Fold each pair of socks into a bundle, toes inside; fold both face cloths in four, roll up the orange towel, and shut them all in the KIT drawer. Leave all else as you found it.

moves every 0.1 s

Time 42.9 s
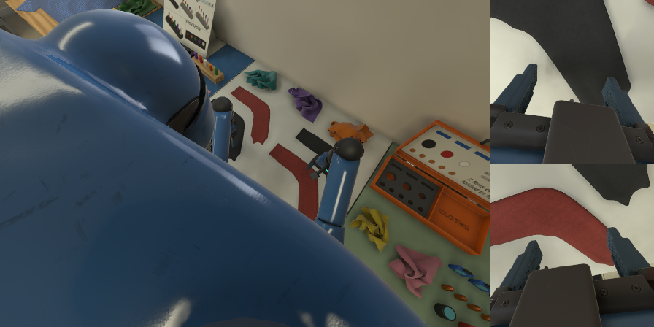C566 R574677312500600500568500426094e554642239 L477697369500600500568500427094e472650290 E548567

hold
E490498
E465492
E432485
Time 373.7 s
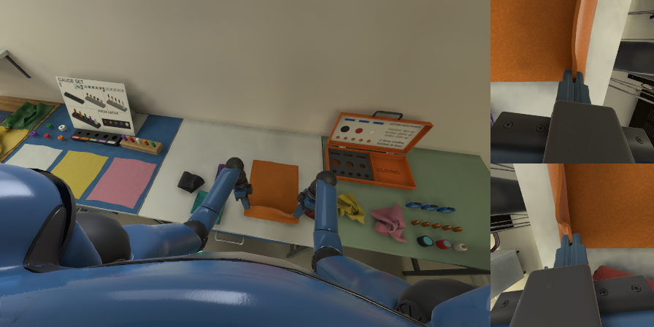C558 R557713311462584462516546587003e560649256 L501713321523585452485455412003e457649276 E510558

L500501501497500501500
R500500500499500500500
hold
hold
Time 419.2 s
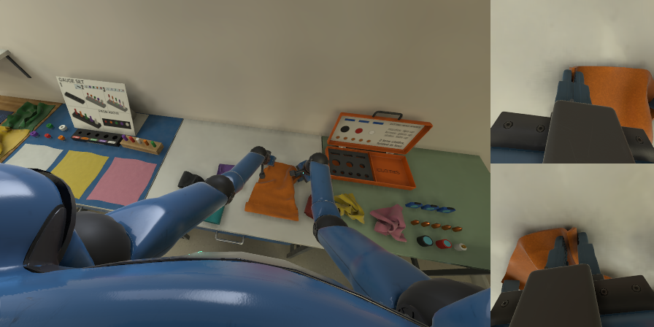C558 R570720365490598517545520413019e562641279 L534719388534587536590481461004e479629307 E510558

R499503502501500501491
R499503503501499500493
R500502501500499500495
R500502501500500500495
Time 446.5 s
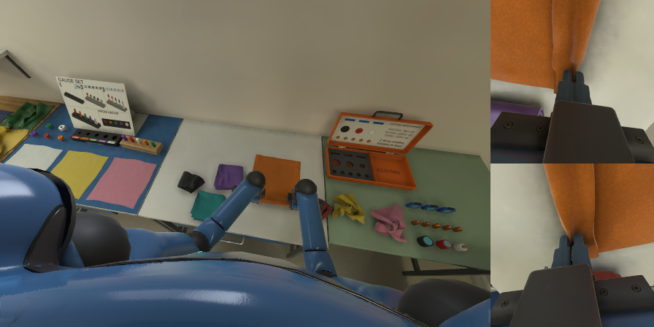C558 R557718324501600506517494598007e554652242 L510718333501600506483506402004e459650268 E510558

R498500484 L496501483
R498500483 L496501483
R497501484499500500500 L497501484498500501500
R498501486 L497501486
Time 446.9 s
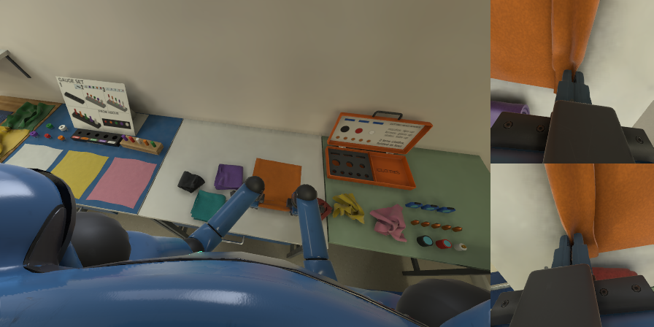C558 R556718318501600505517495598007e554652236 L509718326501600504483504402004e457651264 E510558

R499500490497500501500 L498500490497500501500
R499499495495500501500 L498499493496500501500
R500496498493500501500 L499496497493500501500
R500492499491500502500 L499493499490499502500
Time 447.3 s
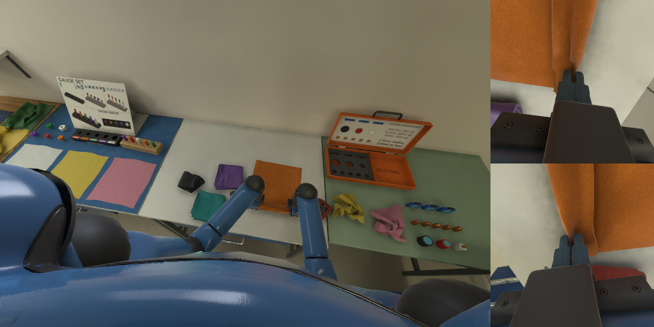C558 R555717316500600498517502599007e554652237 L508717324500600498483498402004e457651264 E510558

R500491500489500502500 L500491500489499502500
R501491502489500502500 L501491502489500502500
R501492504490500502500 L501492504489501502500
R501493506490500502500 L501493505489500502500
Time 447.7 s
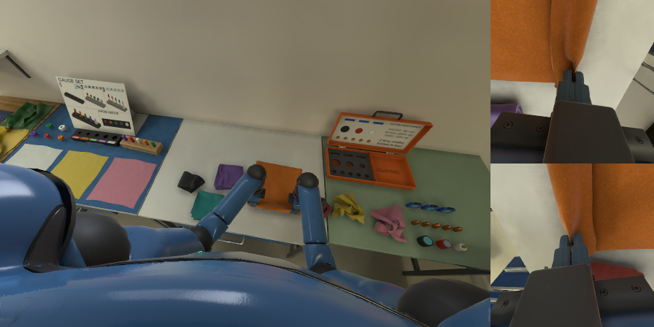C558 R555713317497598481517519597006e555651247 L508713325497598480483480404004e462649272 E510558

R501494507489500501500 L501494507490500502500
R501496507489500501500 L501496508490500502500
R501498508490500502500 L501498508491500502500
R502499509492500502500 L502499508492500502500
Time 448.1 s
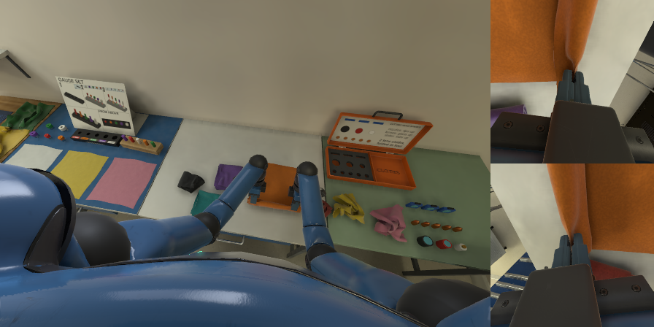C558 R556711320495594467516533593006e555649259 L509711328495594467484467407004e467646282 E510558

R502499508493500501500 L502499508493500501500
R501499506494500501500 L501499507494500501500
R501499504 L500499504496500501500
R500500502498500500500 L500499502498500500500
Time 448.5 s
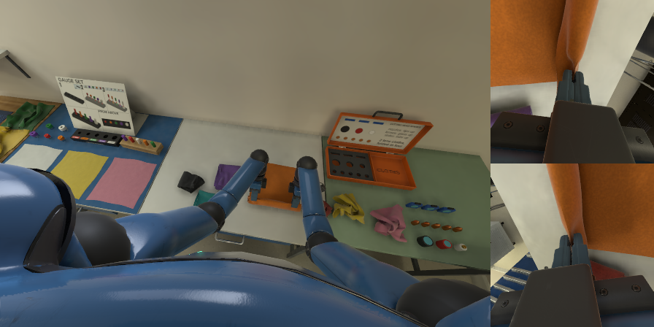C558 R557711323493591459515541590006e556646267 L509711331493591459485458411004e471642289 E510558

R500500501 L500500501499500500500
L500500500
hold
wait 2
R500500501 L500500502
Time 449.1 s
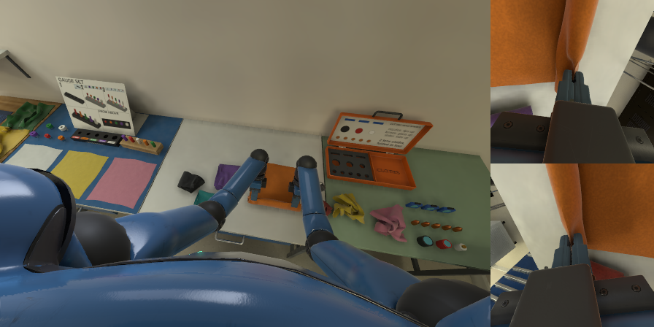C558 R557711323493591459516542589006e556646268 L509711331493591458485458411004e471641290 E510558

R500501503499500500500 L501500504499500500500
R501502505498500501500 L501500506498500500500
R502503507497500501500 L501501508497500501500
R502503508497500500500 L502502509497500501500
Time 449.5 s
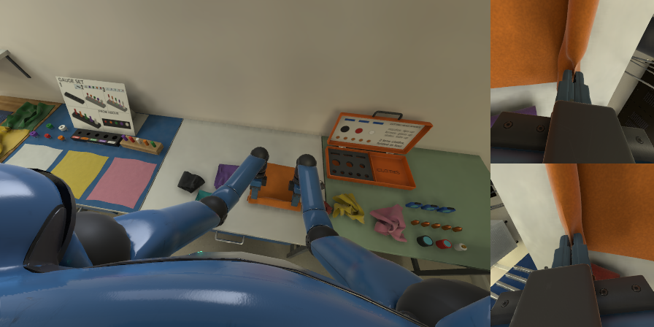C558 R557712325492590456515545588006e557644273 L510712334493589456485455412004e473639294 E510558

R501503508498500500500 L502502509498500500500
R501503507 L501503508499500500500
R501504506499500500500 L501504508
R501504505 L501505507
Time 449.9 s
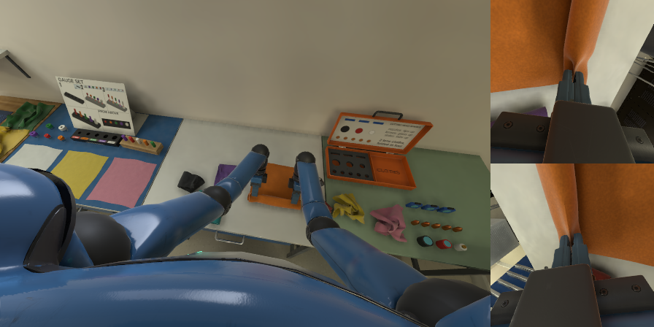C558 R557714328492588454515547587006e557641278 L510713338492588454485453413004e476634300 E510558

R501504505 L501505507
R501504504 L501505505
R501503503 L501504503
hold
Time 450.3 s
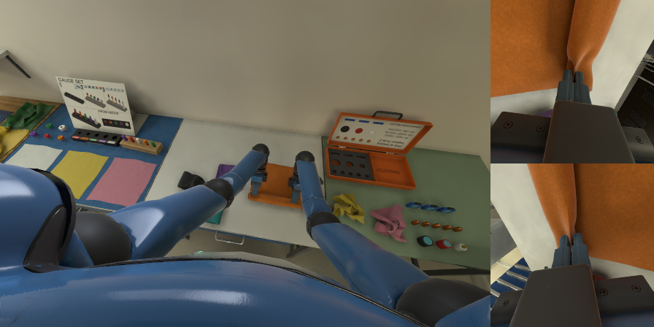C558 R558716330492588453515547587006e557640281 L511715340492588454485453413004e478631304 E510558

hold
hold
hold
R500501502501500500505 L500501502500500500510
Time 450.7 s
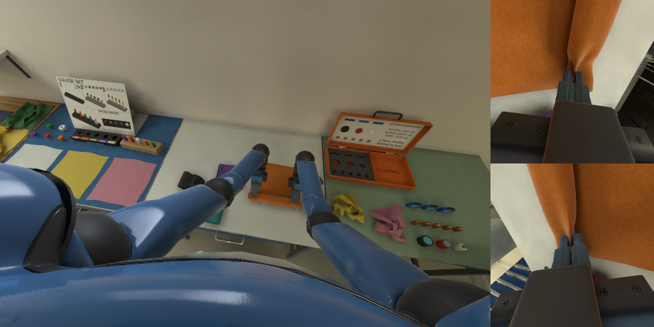C558 R558716330492588454515547587006e557640282 L511715340492589454485453413004e478631304 E510558

R500501504503500500517 L500501504501500500520
R501500507505500500500 L501501507504500499500
R502500509506501500524 L502500509506499498519
R503497509508501501500 L501498509507499496500
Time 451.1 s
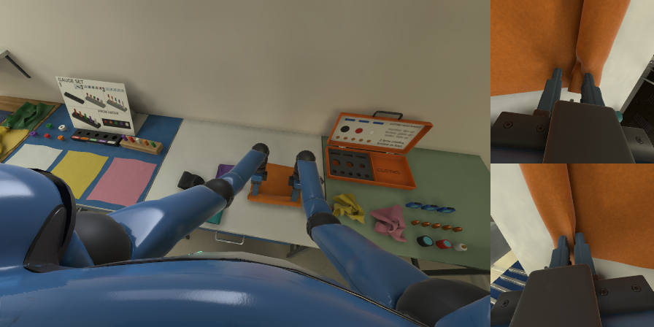C558 R558716333492591459516541590018e558640280 L511716343494591459485458410030e477631303 E510558

R503495507510501502515 L499495508509499494503
R502492504511501502500 L498492505509499494500
R502490501511501501500 L499490501509499495500
R502489498511501501500 L499488499510499496500
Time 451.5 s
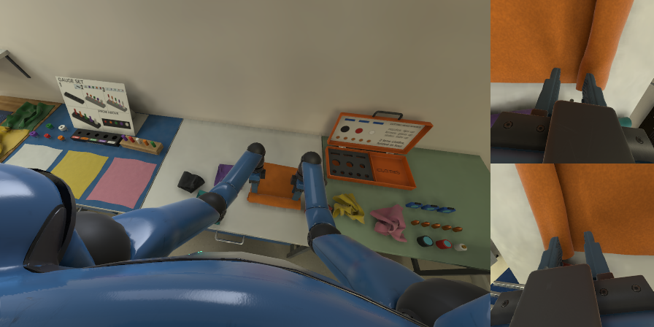C558 R559713335489596473516529594033e558645271 L511713345501595470483470406033e471639294 E510558

R501488497510501501504 L498488497510499496504
R500490495510501501500 L498490496509499495500
R499493495510501501500 L498493495509499496500
R499495494510500501500 L498495494509500496500
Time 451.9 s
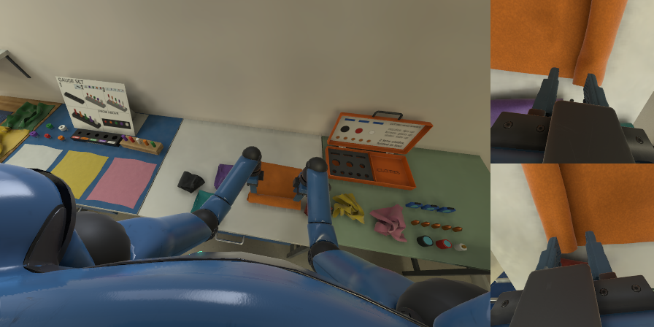C558 R560708334488599489517514598037e557649260 L510708344508598485483486402037e465646283 E510558

R500496492509500500500 L498496492508500496500
R499497490509500500500 L497497491508500497500
R499497489509500501503 L497497490509500497503
R499498489508500501500 L498498489508500497500
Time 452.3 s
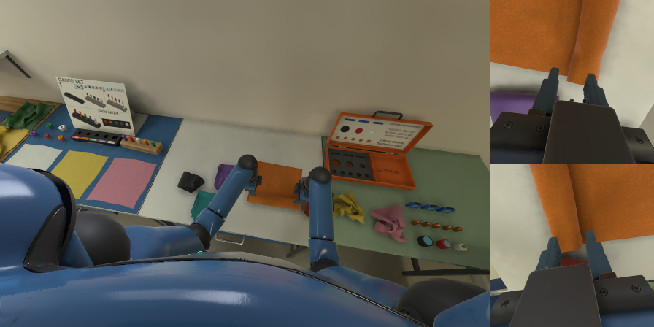C558 R559706330487599505517498598037e556651248 L509706340514599500483502401037e459650272 E510558

R499499491507500500500 L498499490506500497500
R499500493505500500500 L498500493504500498500
R499500496503500500500 L499500496503500499500
hold
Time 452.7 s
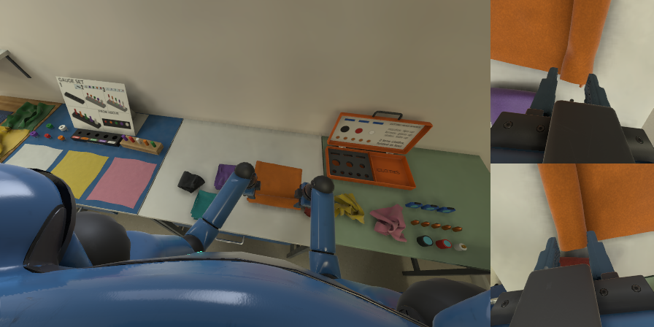C558 R559706327487598513517490598040e555652240 L508706337517598507483510402040e455651265 E510558

R500500500
hold
hold
hold
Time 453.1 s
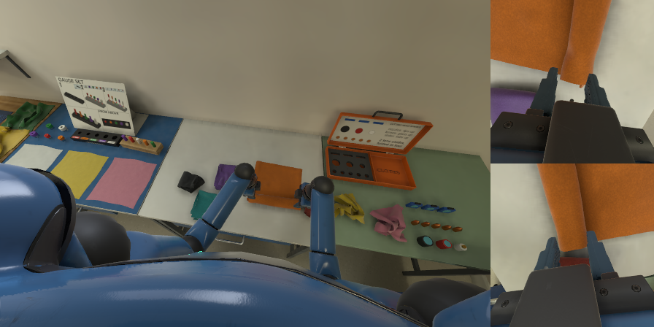C558 R559706326487598513517490598040e555652240 L508706337517598507483510402040e455651265 E510558

hold
R499500498501500499500 L501500497501500501500
R498501496501500497496 L501501494502500502496
R496503493502501495500 L502503489503499503500
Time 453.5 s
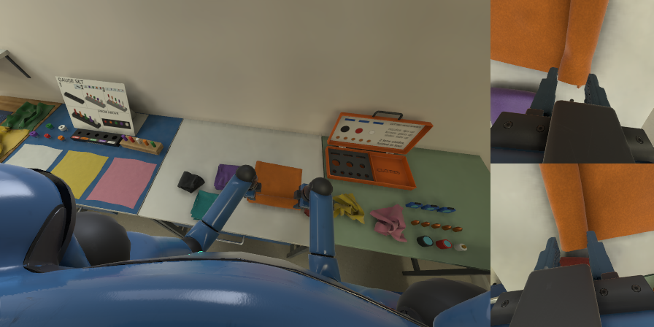C558 R559706325489598514517488598040e555652238 L509706335516598509483511402040e455651264 E510558

R495505491503501494493 L502505486505499505494
R496507491503501493500 L502507487505499506500
R497507494503501492497 L502508490505499506500
R499508497503501493500 L501509494505499505500
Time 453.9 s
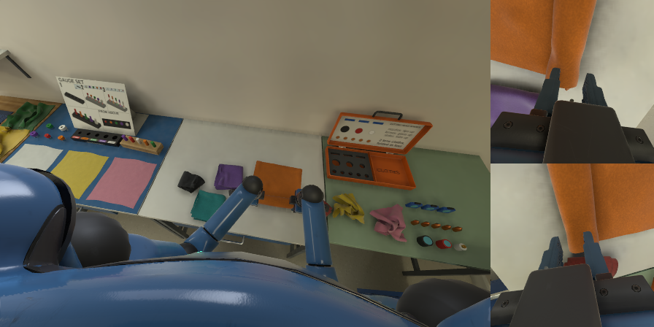C558 R557709322500598518517482597032e554652232 L510709331507598516484517403034e454652260 E510558

R500510499503501496500 L500509498503500504500
R500512500501500498500 L500511501501500502500
R500512501 L500513502
R501513503 L500514503
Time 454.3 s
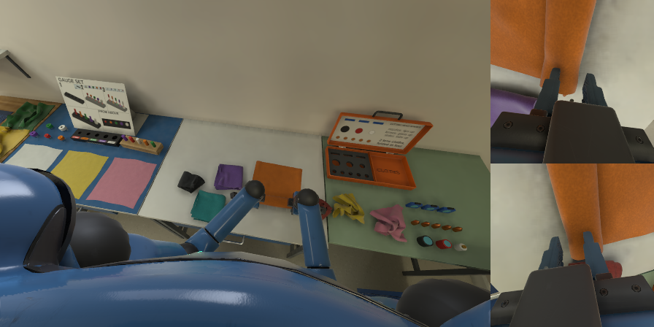C558 R557715322504598520517480596032e554652230 L510715330503598519483519403034e454652260 E510558

R501514503 L500513503
R500511503 L500510503
R500507503 L500507502
L500504501
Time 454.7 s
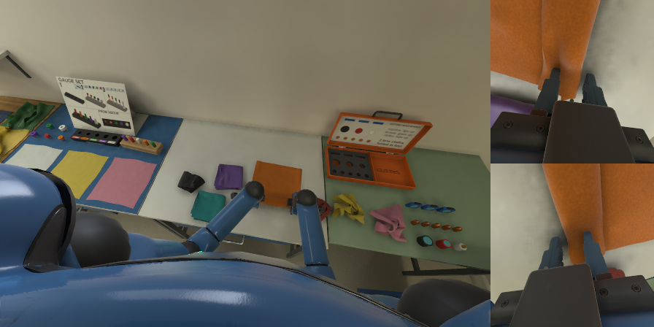C558 R557719324504598520517479596032e554652233 L510719332504598519483520403034e455652261 E510558

hold
L500502501500500500500
hold
R500502500500500500497 L500502500500500500496
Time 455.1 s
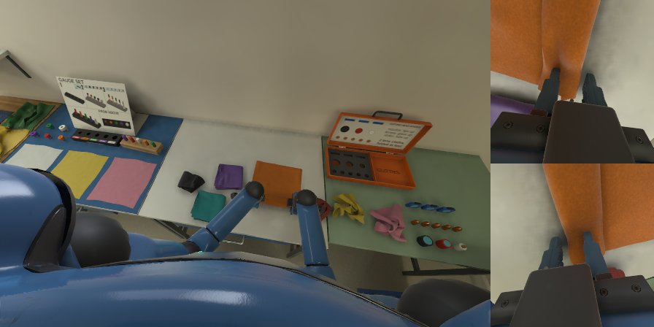C558 R557719324504598521517479596032e554652233 L510719332504598520483520403034e455652261 E510558

R501502501499500500500 L500502501499500500500
R501502502498500500492 L500502502498500501490
R501502503498500501500 L500502502
R501501503497500501488 L500501502497500501494
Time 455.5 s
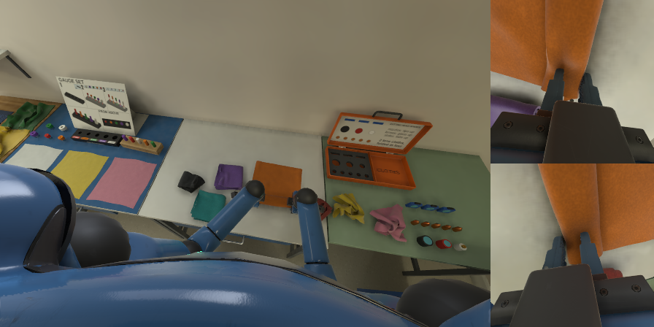C558 R558719325503598520517480597021e554652234 L510719333503598518483519403020e456652262 E510558

R500502501 L500501503
R500503501497500500491 L500502502497500500492
R501502502497500500500 L500502502497500500500
R501503501496500501495 L500502502497500501492
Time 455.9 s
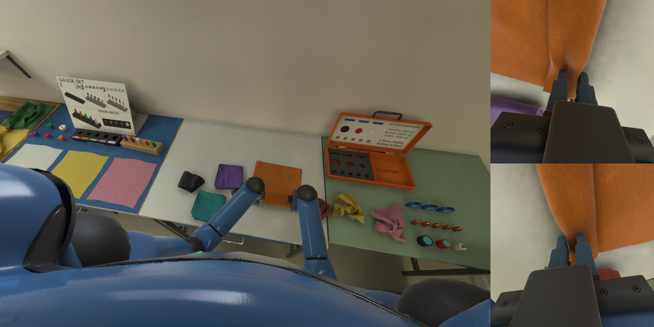C558 R558718326503599517517483597014e555652237 L510718334503599515483516403016e457651265 E510558

L500502503497500501492
R501504501497500500495 L500504503
R501504502497500500500 L500504503498500501500
R501505501497501500500 L500504502497500501494
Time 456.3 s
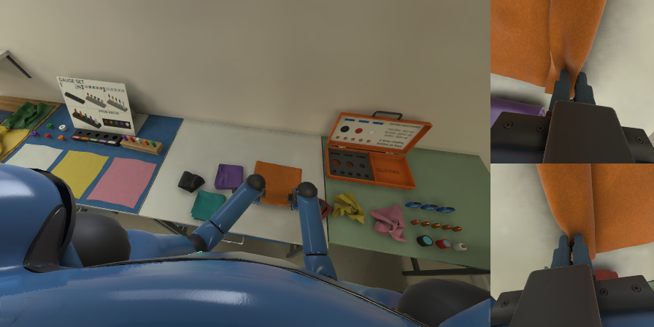C558 R558718327502599514517486598008e555652240 L511718335503599512483513402012e459651267 E510558

R502505501497501500500
R502505501497500500500 L499505501498500501495
L499505501498500501495
L499505501499500500495
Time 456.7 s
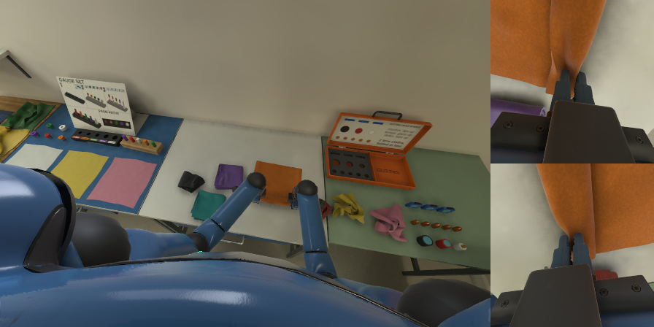C558 R558717327502599511517489598008e555652242 L511718335502599510483510402010e460651268 E510558

hold
hold
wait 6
R501505499499500500500 L499505500499500501500
R501504498498500500500 L499504499498500501500
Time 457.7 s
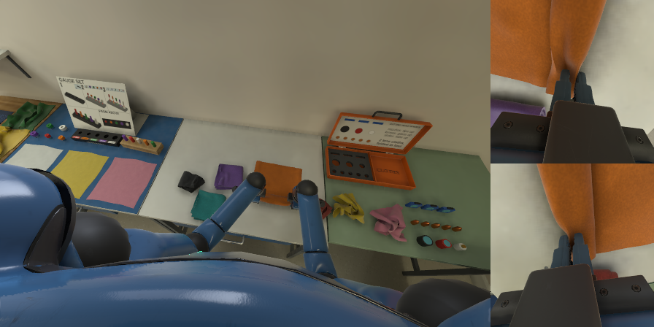C558 R558717327502599511517489598008e555652242 L511717335502599510483510402010e459651268 E510558

R501502496496500500500 L498503496497500501500
R500501493495500500500 L498502493496500501500
R499501490 L497502489496500501500
R499502488498500500500 L496502486497500501500
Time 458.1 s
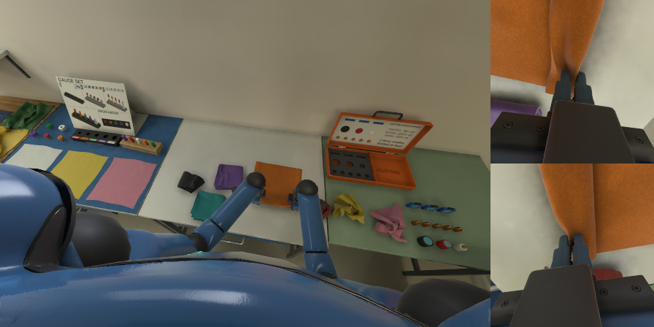C558 R557717324501600507517493598008e554652240 L510717331502600506483506402009e459651266 E510558

R498502486498500500500 L496502483498500501500
R498502485 L496503482498500501500
R498502485498500500500 L496503483
R498502487 L497503484
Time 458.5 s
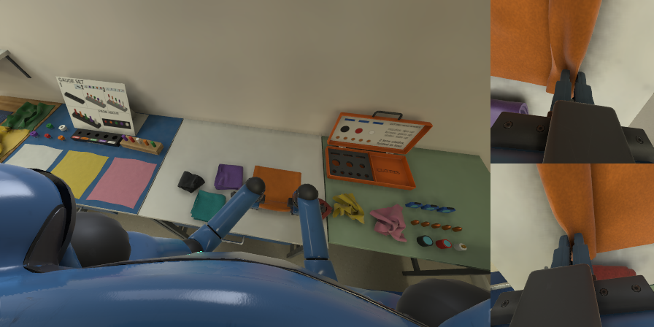C558 R556717319501600505517495598008e554652237 L509717326501600505483505402009e456651263 E510558

R498502489 L497503487
R499502491498500500500 L497502490497500501500
R500499494494500501500 L498500493494500501500
R500497497491500502500 L499497497491500502500
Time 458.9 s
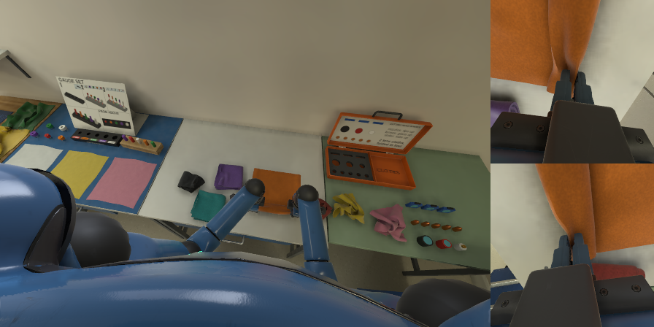C558 R556716316500600502517498599008e554652235 L508716322501600501483501401009e455652262 E510558

R500494499490500502500 L499495499490500502500
R500492500489500502500 L500492501489500502500
R501491502489500502500 L500491503489500502500
R501492504489500501500 L500492505490500502500
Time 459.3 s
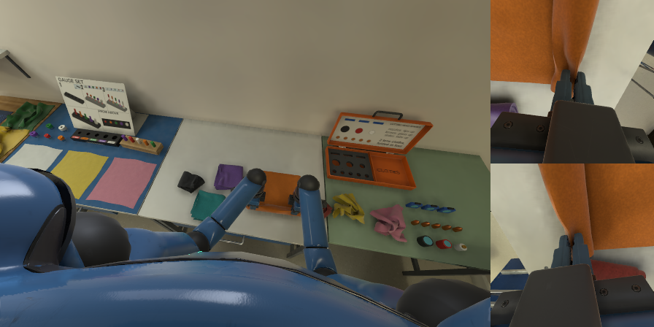C558 R556713316497599484517516597008e555652244 L508713322498599483484483403008e460650268 E510558

R501493505489500501500 L501493506490500502500
R501495507490500502500 L502494507489500502500
R501497508491500502500 L502496509490500502500
R501499508491500501500 L502498509491500502500
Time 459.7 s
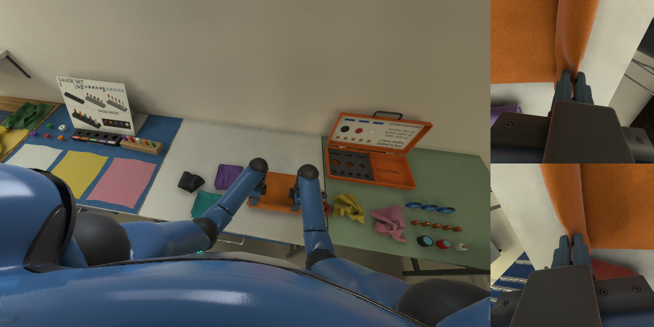C558 R556711319495595470516531594007e555650255 L509711326495595469484468406008e465647278 E510558

R502499508492500501500 L501499509492500501500
R502499507493500501500 L501499509493500501500
R501499506495500501500 L501499507495500501500
R501499505496500501500 L501499506496500501500
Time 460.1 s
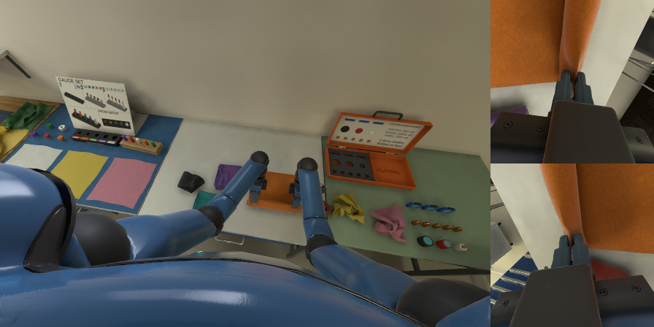C558 R557711322493592461515540590007e556647265 L509711329493591460485459410008e470643286 E510558

R501500503497500501500 L501499504
R500500502498500500500 L501499503499500500500
L500500501499500500500
hold
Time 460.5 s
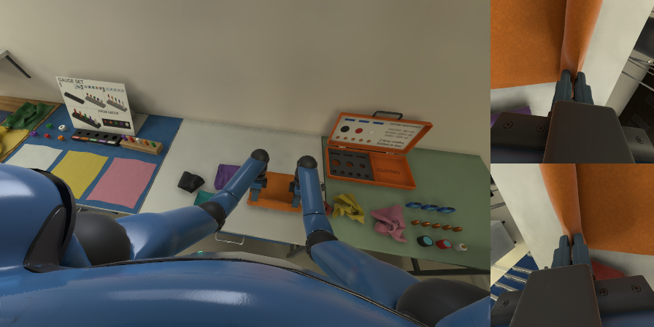C558 R557711323493591458515542589007e556646268 L510710331493591458485458411008e471642289 E510558

hold
R501500501 L500500501
R501500503499500500500 L501500504499500500500
R501500506498501501500 L501501507498500501500
R501501508497500501500 L502501509497500501500
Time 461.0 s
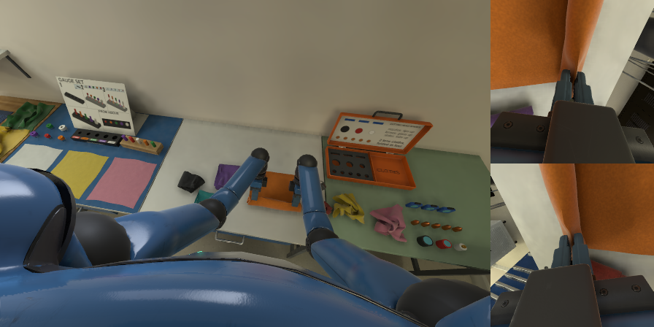C558 R557711324493590457516543589007e557645271 L510711332493590457485456411008e473640292 E510558

R502503508497500500500 L502502509
R501503508498500500500 L501502509498500500500
R501503507499500500500 L501503508498500500500
R501503506 L501504508
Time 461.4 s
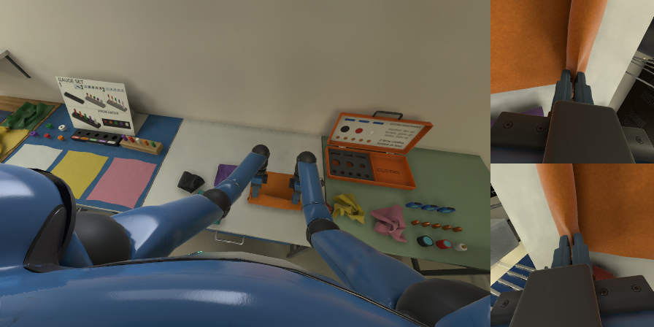C558 R558712327492589454515546587007e557642277 L511712336492588454485453413008e475636298 E510558

R502505506 L501505508
R502506506 L502506507
R501505505 L501505505
R500503503 L500503503
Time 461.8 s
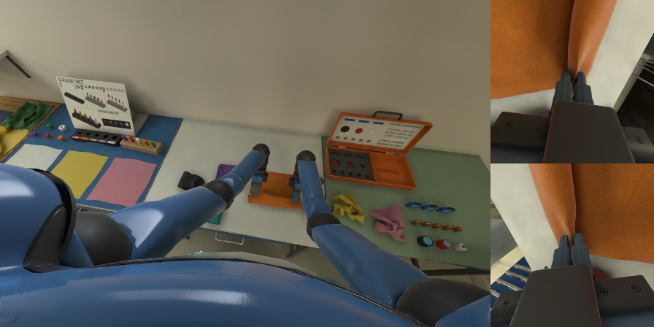C558 R558715330492589454515546587007e557640281 L511714339492588453485453413008e478631303 E510558

R500502502500500500500 L500502502
hold
hold
R500500501501500500500 L500500501501500500509
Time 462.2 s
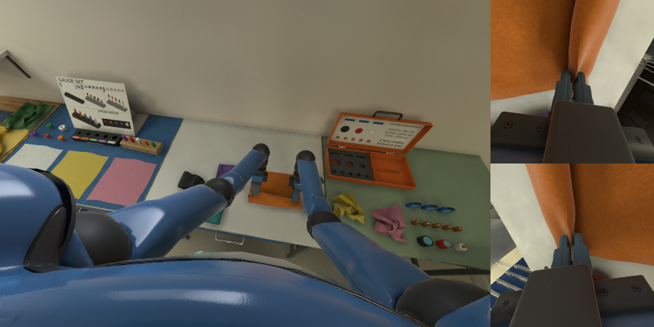C558 R559715331492588454515547587007e558639282 L511715340492588454485453413008e478631304 E510558

R501500503502500500516 L501501504502500500516
R501501507504500500500 L501501507504500499500
R502500509506500500523 L501500508506500498523
R503497509509501501500 L501498509507499496500
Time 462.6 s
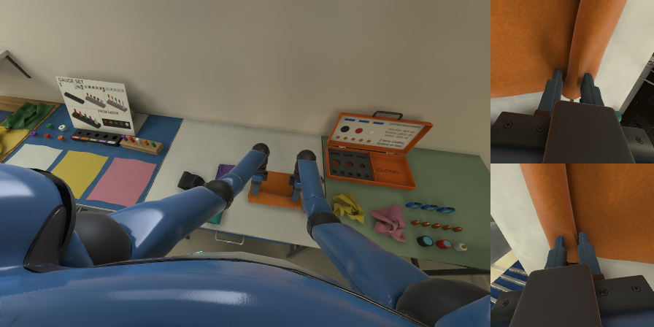C558 R559715333492591459515542590027e558640281 L512715342494591459485459410031e477632302 E510558

R503494508510502502507 L500494509508498495500
R502493504510501502500 L499492505509498495500
R502490501511501501500 L498490501510499495505
R501489498511501501500 L498489498510500495500
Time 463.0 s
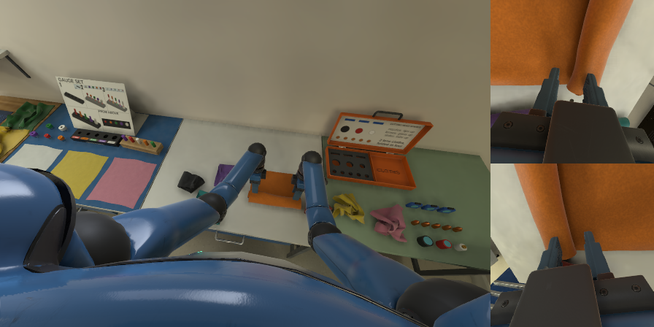C558 R560712336489596474516527595034e558644272 L511712345502596472484473405036e471640293 E510558

R500488496511501501503 L498488497509499495500
R500490495510501501500 L498490496509499496500
R500493495510500501500 L498493495509500496500
R500495494510500500500 L498495494509500496500
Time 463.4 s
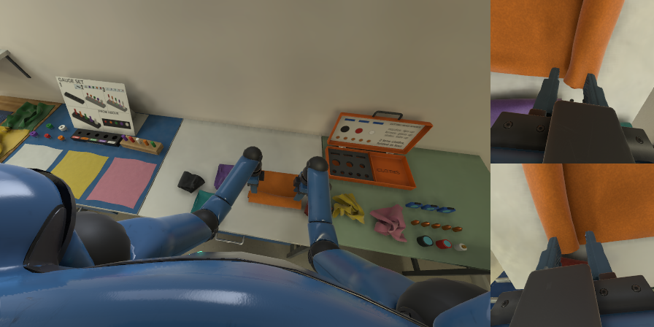C558 R560708334487599491517511598037e558649260 L511708343509599486483488402036e465646283 E510558

R500496492509500500500 L498496493509500496503
R499497491509500501500 L498497491509500496500
R499497489509500501503 L498497489508500497500
R499498489508500500500 L498498489507500497500
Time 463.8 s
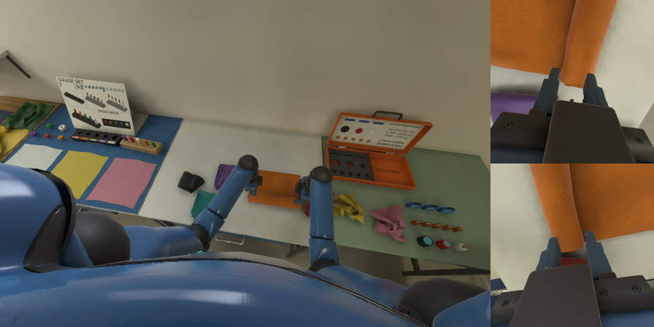C558 R560706330487599505517498598037e556651248 L510706340514599500483502401036e459650272 E510558

R499499491507500500500 L498499491506500497500
R499500493505500500500 L498500493505500498500
R499500495503500500500 L499500496503500499500
hold
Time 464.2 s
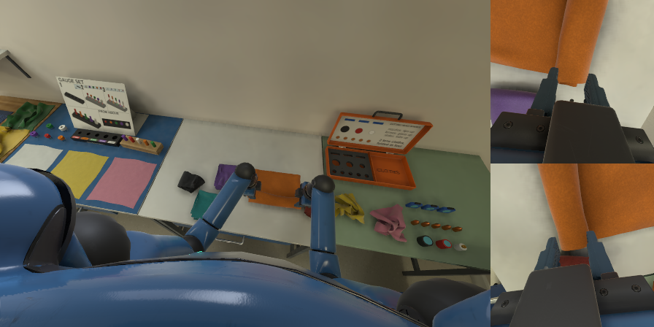C558 R560706327487598513517489598040e555652241 L509706336517598507483510402039e456651265 E510558

L500500500
hold
hold
hold
hold
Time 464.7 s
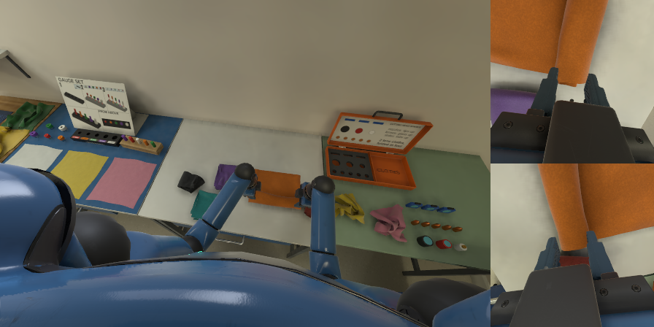C558 R560706327487598513517489598040e555652240 L509706336517598507483510402039e455651265 E510558

R499500498501500499500 L500500498501500501500
R498501496502500498497 L501500495503500501500
R496502493504501496500 L501502491505499502500
R495503491506501494500 L501504488507499503496
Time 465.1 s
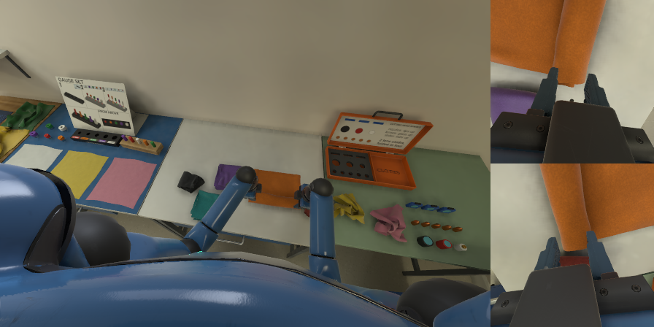C558 R559706325490598516517486597040e554652236 L509706334515598511484514402039e454652262 E510558

R495504491507501494500 L501504488509499504500
R496505493507501494500 L501505489509499504494
R497506496507501493497 L501506493509499504500
R498507498506501493496 L500507497508499504500
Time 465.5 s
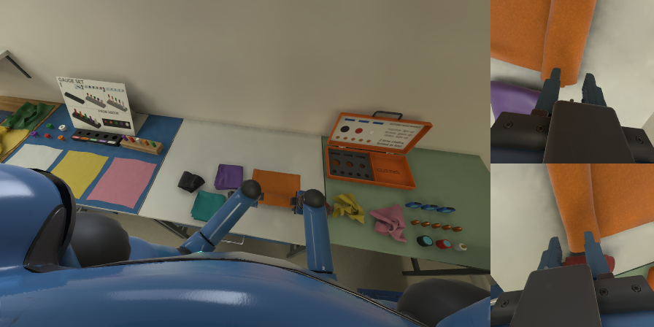C558 R557709322500596527517474595034e554652227 L510708330509596525484526405033e451652257 E510558

R500508499505501495500 L500509499506499503500
R500509501 L500510500
R501511501501500499500 L500510501501499501500
R501512503 L500512503
